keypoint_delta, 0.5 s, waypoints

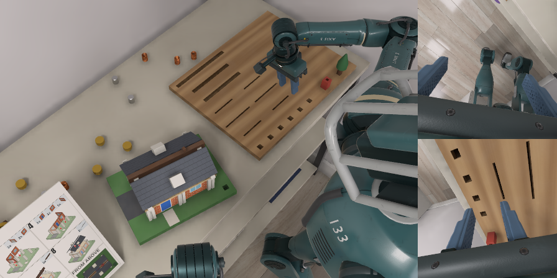R 237 1000 825, 21 98 -3, -63 16 76, 38. L -20 853 188, 0 100 0, 18 0 98, 110. Base. Camera 1114, 0 84 54, 100 0 0

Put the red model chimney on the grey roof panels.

R642539547500506555490488548 L500500500 B500500500
